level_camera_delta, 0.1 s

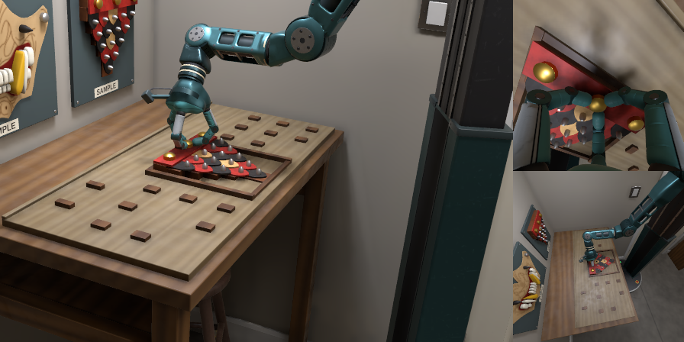R -122 552 1409, 0 100 0, 31 0 95, 22, tips 0 -20 135, 16 9 135, -16 9 135. Base. Camera 601, 3 39 92, 100 -7 0

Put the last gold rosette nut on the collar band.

R501501500500548500485t500507496i490492492m509492493
